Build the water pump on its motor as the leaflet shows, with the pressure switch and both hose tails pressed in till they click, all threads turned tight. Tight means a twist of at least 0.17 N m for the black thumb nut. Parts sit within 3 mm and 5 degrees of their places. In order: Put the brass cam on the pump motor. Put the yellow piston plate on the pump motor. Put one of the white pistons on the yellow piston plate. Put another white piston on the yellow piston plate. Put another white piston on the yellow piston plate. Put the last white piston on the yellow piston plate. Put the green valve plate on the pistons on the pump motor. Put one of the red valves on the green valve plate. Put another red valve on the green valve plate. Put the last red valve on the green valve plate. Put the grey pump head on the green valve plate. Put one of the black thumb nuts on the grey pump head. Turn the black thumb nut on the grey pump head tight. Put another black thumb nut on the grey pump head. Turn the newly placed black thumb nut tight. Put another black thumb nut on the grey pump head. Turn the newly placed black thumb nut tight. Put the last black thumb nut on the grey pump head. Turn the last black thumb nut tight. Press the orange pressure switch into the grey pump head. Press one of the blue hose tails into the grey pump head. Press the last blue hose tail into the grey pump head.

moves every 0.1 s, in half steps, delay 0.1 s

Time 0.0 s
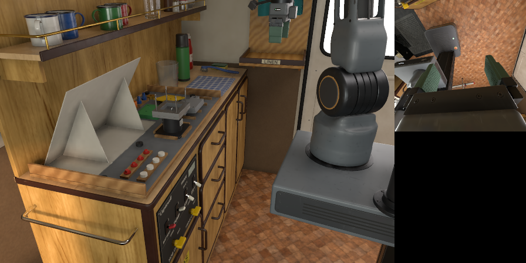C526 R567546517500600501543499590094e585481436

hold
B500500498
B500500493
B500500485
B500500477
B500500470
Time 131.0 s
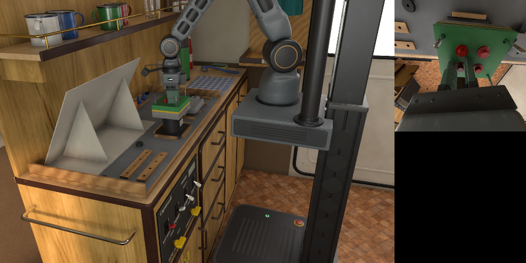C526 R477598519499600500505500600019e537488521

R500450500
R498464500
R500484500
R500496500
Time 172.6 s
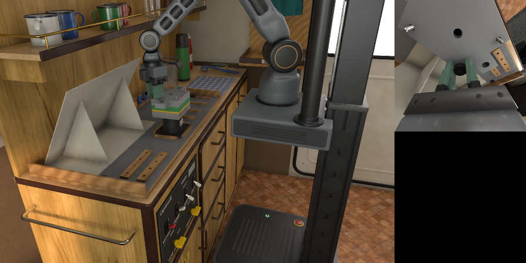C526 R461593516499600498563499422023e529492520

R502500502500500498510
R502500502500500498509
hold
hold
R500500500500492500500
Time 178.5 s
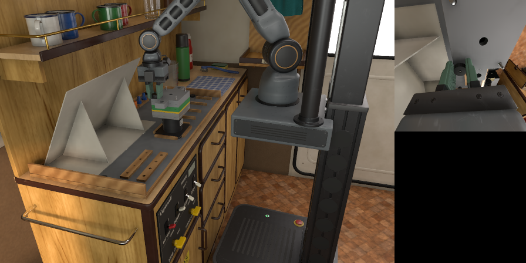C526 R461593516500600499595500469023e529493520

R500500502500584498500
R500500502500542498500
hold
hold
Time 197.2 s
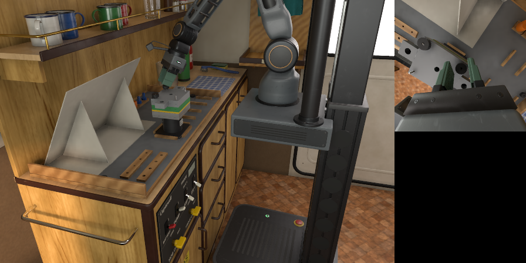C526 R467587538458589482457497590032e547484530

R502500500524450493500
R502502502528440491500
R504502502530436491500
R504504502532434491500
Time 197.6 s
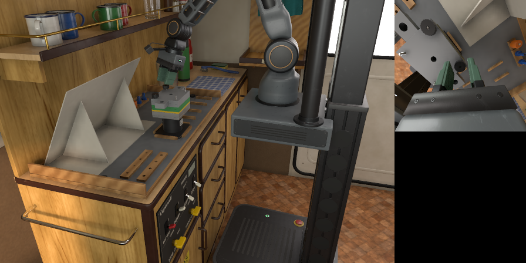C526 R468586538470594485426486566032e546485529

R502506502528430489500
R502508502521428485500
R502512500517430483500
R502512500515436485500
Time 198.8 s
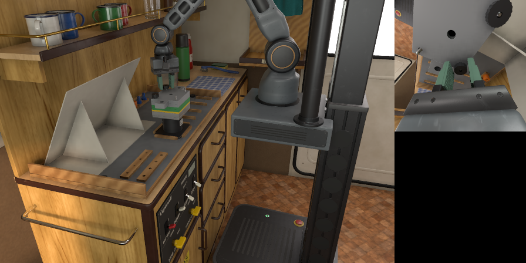C526 R469592538499600500406499467032e535489528

hold
hold
R500500500500500500487
hold
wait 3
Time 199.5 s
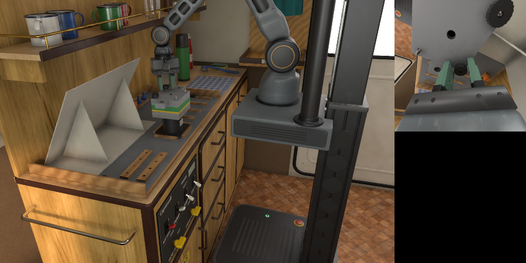C526 R469592538499600500406499467027e534489528

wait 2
R500500500500500500493
R500500500500524500504
R500500500500566500500
R500500500500596500500
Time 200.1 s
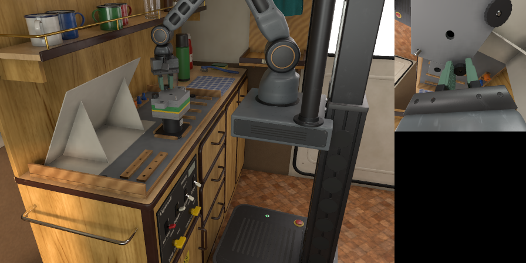C526 R469592538499600500404499473024e534490528

R502500500500608500500
R502500500500610500500
R502500500500608500500
R502500500500608500500
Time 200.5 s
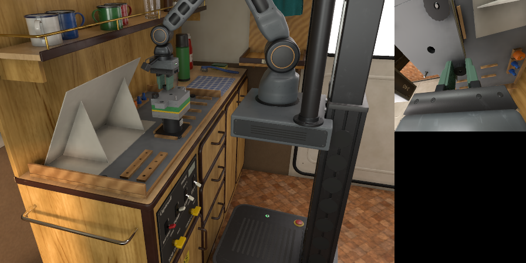C526 R468592538499600501412499547024e534490528

R502500500500608498500
R502500500500608498500
R502500500502610500500
R504500500502610500500
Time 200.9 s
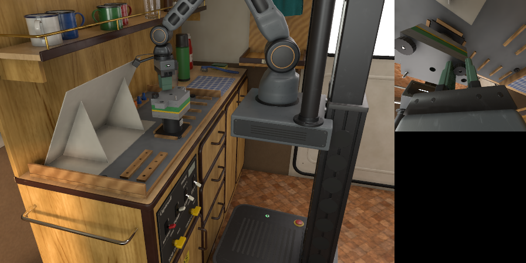C526 R468592539500600501472499596024e534490528

R504500500500608498500
R504500498500608498500
R502500498500610500500
R502500498500610500500
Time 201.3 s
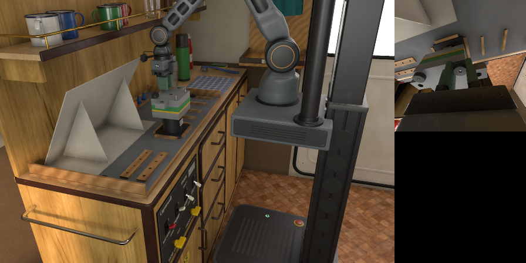C526 R468592539500600500550500587024e534490528

R502500498500608498500
R502500498500608498500
R502500498502608498500
R502500498502608498500
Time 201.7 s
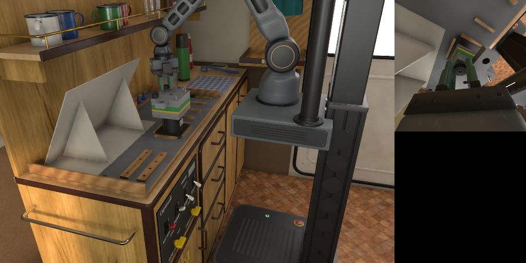C526 R468592539500600499597500524024e534490528

R502500498500610498500
R500500498500610500500
R500500498500608500500
R500500498500584500500
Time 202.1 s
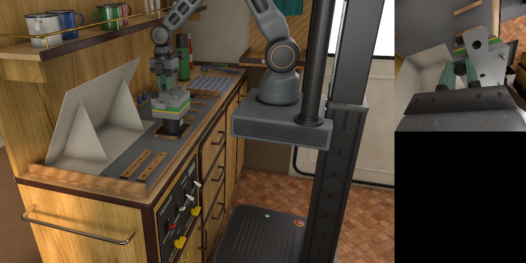C526 R469592539500600499585500447024e534490528

R500500498500542500500
hold
hold
R500500498500500500510
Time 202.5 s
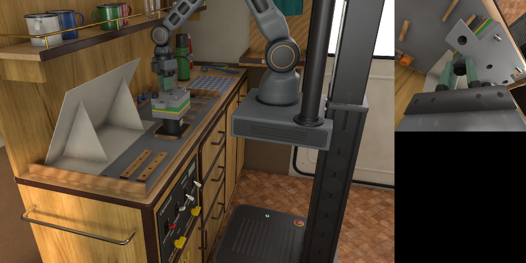C526 R469592539500600499558500419024e534490528

R500500498500500500508
hold
hold
R500500500500492500500
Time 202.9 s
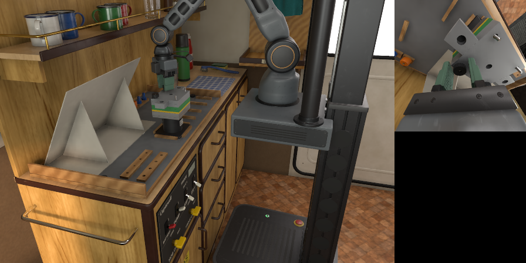C526 R469592538500600499558500419034e534490528

R500500500500454500500
R500500500500414500500
R500500500500396500500
R500500500498392500500
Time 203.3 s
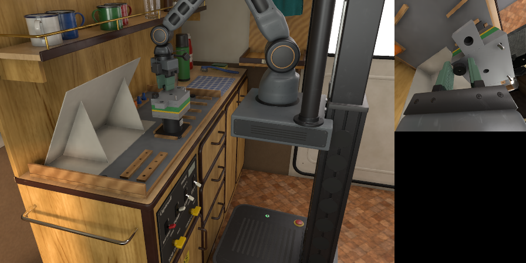C526 R469592538500600499581500442032e534490528

R500500500498392500500
R498500502500392500500
R500500500500392500500
R500500500500392500500
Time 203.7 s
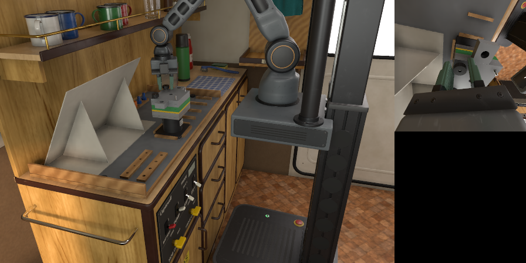C526 R469592539500600500598500517032e534490528

R500500500500392500500
R500500500500392500500
R500500500500392500500
R500500500500392500500
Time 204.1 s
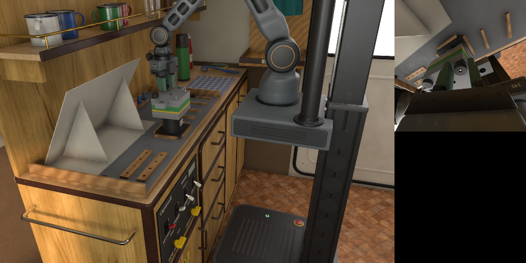C526 R469592539500600500556499583032e534490528

R500500500500392500500
R500500500498392500500
R500498502498392500500
R500498502500392500500
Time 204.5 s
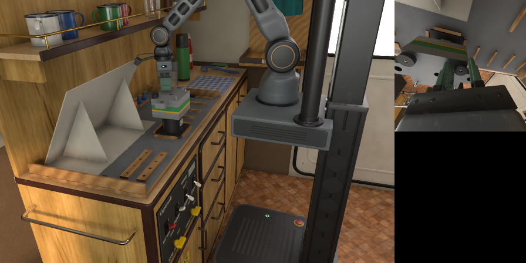C526 R469592538500600501480499598032e534490528

R500500500500392500500
R500500498500390500500
R500500500500390500500
R500500500500392500500
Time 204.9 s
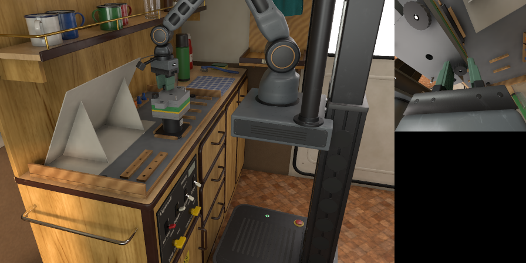C526 R469592539499600501415499553032e534490528

R500500500500392500500
R500500500500400500500
R500500500500436500500
hold
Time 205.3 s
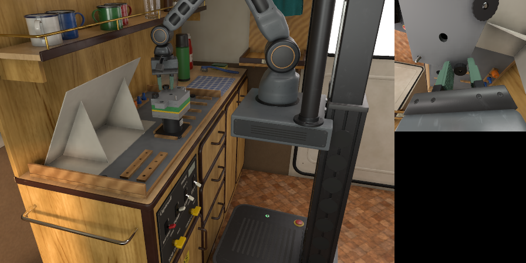C526 R469592539499600500402499478032e534490528

hold
hold
R500500500500500500487
hold
hold
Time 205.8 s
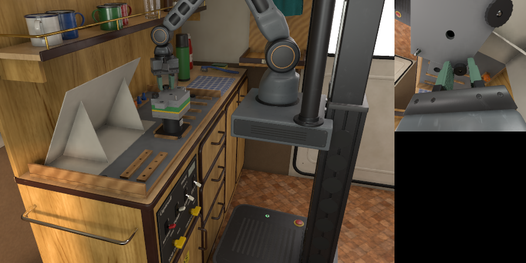C526 R468592539499600500405499468032e534490528

hold
hold
hold
R500500500500524500500
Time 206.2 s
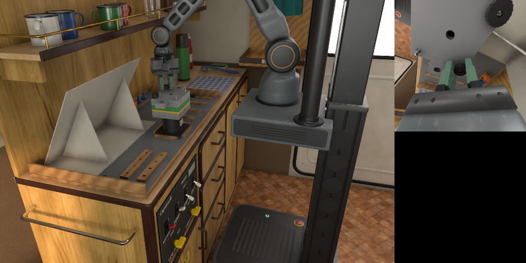C526 R469592539499600500405499468023e534490528

R500500500500566500495
R500500500500598500500
R500500500500608500500
R500500500500608500500
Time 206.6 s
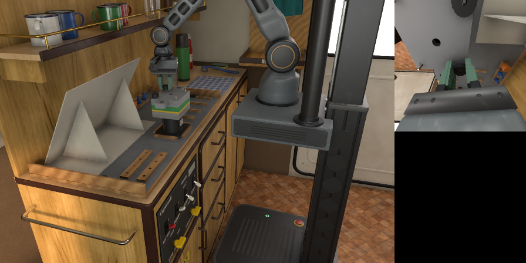C526 R468592539499600501402499519023e534490528

R500500500500608500500
R500500500500610500500
R502500500500610500500
R502500500502608500500
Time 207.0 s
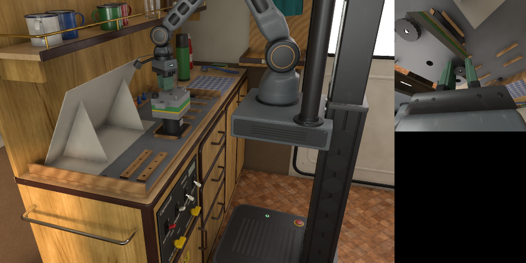C526 R468592539500600500446499584023e534490528

R502500500502608500500
R502500500500608500500
R502500500500608500500
R502500500502610500500
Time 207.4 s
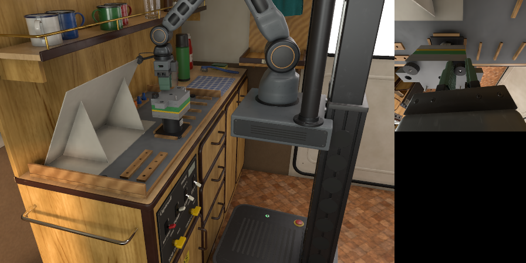C526 R468592539500600500523500597022e534490528

R502500500502610498500
R502500498502608498500
R502500498502608500500
R502500498502608500500
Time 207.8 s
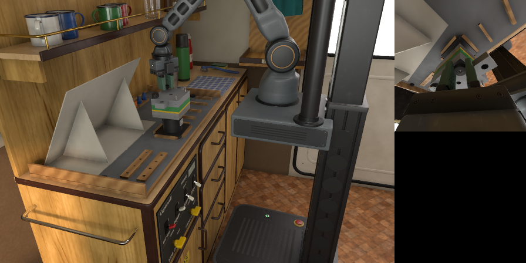C526 R468592539501600500586500551022e534490528

R500500498500610500500
R500500498500610498500
R500500498500608498500
R500500498500608500500
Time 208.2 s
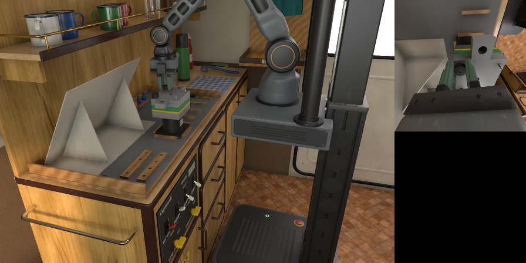C526 R469592539500600499596500473022e534490528

R500500498502608500500
R500500498500584498500
R500500498500542498500
R500500498500512500500
